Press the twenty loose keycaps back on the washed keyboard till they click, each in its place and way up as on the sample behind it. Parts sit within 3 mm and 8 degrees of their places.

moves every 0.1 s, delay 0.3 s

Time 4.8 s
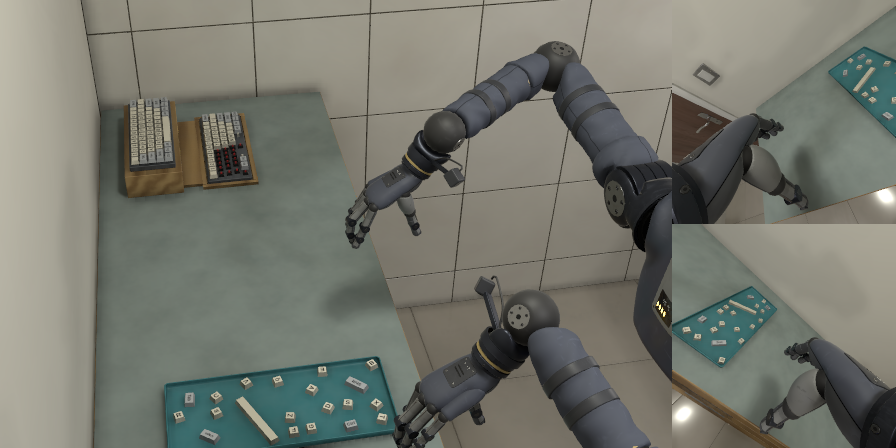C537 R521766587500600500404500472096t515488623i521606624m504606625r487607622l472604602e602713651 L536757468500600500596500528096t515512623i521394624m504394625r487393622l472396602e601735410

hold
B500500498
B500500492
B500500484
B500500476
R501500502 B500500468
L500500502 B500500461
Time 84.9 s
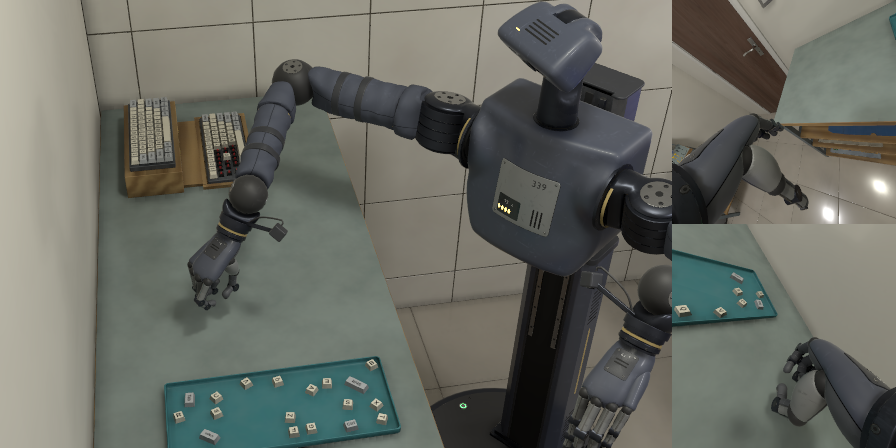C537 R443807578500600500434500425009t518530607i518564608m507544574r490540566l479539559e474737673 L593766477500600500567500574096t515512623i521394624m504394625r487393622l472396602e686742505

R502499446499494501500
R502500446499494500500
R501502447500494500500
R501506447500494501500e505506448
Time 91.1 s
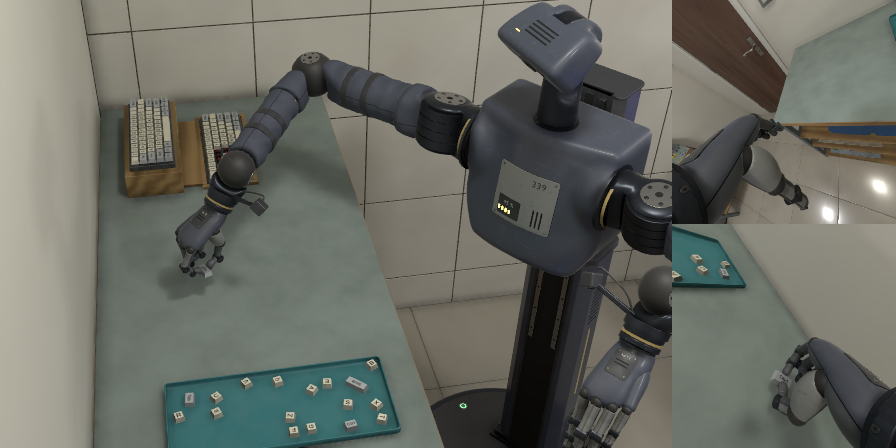C537 R432807615500600500421500438004t518533607i518559608m507545563r490542556l478542551e491743702 L593765477500600500567500574096t515512623i521394624m504394625r487393622l472396602e686742505

R501500552501507500500e533513524
R501500553500507499500
R502500553500506499500
R502500552500506500500
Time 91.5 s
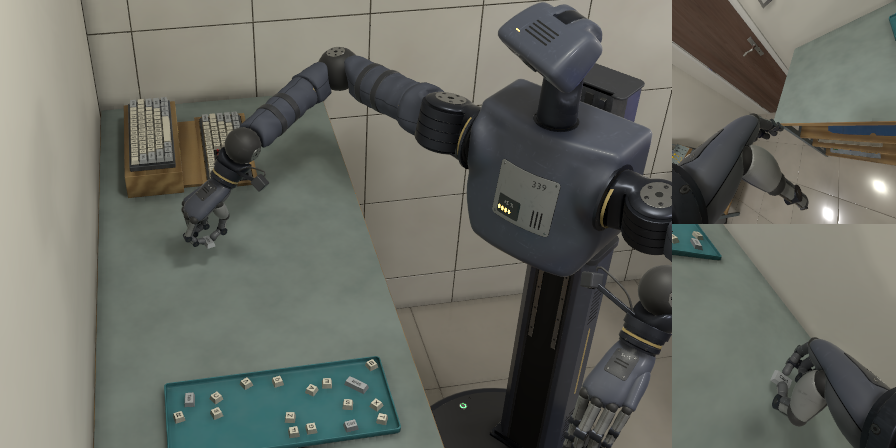C537 R432807638500600500416500447004t518533607i518559608m507545563r490542556l478542551e506748714 L593765477500600500567500574096t515512623i521394624m504394625r487393622l472396602e686741505

R502500553501507500500
R502500553501507500500e529505512
R502500552500506500500e528507510
R502500552500507500500e526507508
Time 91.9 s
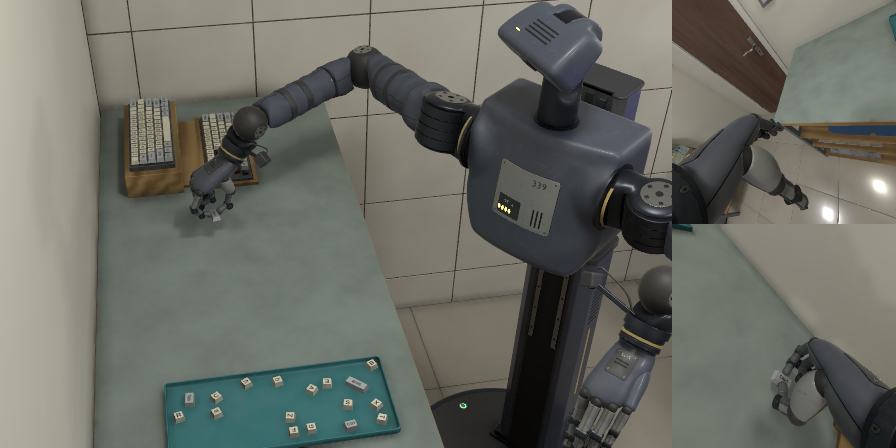C537 R433807665500600500410500457004t518533607i518559608m507545563r490542556l478542551e520750722 L593765477500600500567500574096t515512623i521394624m504394625r487393622l472396602e686741505

R502502553500507500500
R502503553500507500500
R502504551501506500500
R502506547501506500500
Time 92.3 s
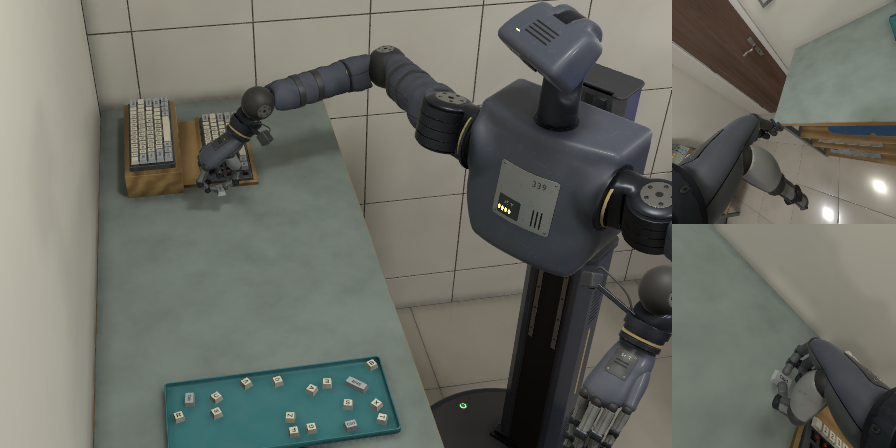C537 R434807685500600500406500465004t518533607i518559608m507545563r490542556l478542551e531753725 L593765477500600500567500574096t515512623i521394624m504394625r487393622l472396602e686742505

R502507539500505500500e509506501
R501505527500503500500e505506500
R501503516500502500500e503503500
R500501506t499506497r500501500e501501500
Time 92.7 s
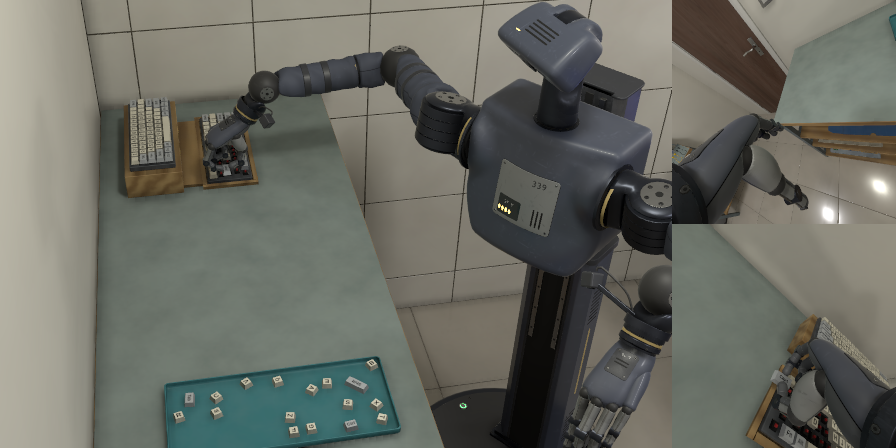C537 R435809707500600500403500474004t518533607i518559608m507545563r490542556l478542551e536754726 L593765477500600500567500574096t515512623i521394624m504394625r487393622l472396602e686742505

R500500501
R500499500501500500500
hold
hold
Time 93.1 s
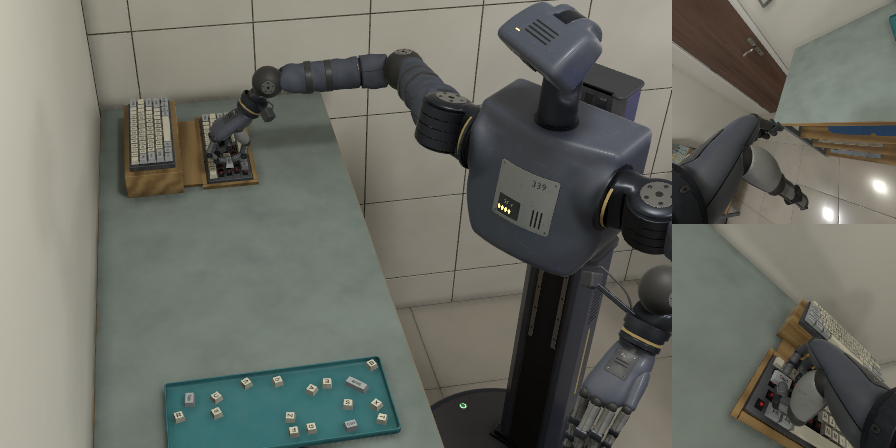C537 R435810713500600500403500476004t517533607i518559608m507545563r490543556l478542551e537755726 L593765477500600500567500574096t515512623i521394624m504394625r487393622l472396602e686742505

R500500499
hold
hold
R500502500499503500500
R500504499499505500500
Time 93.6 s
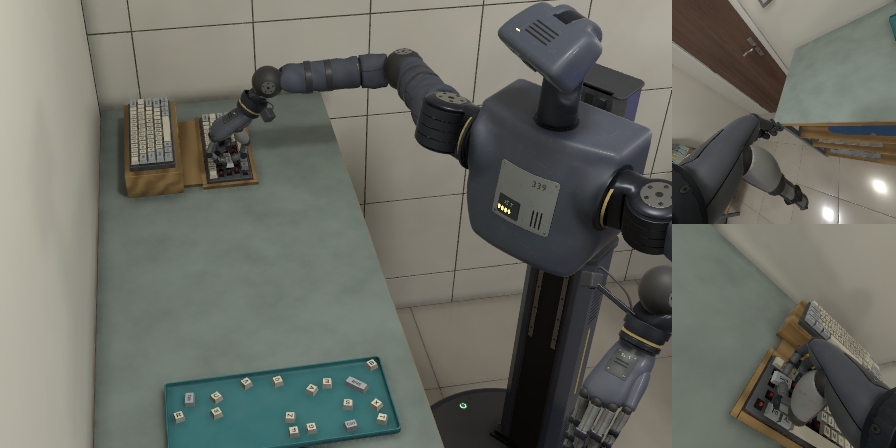C537 R435810713500600500403500476004t517533607i518559608m507545563r490543556l478542551e537755726 L593765477500600500567500574096t515512623i521394624m504394625r487393622l472396602e686742505

R499505499500505500500
R499506499500505500500
R500508500
R500509500
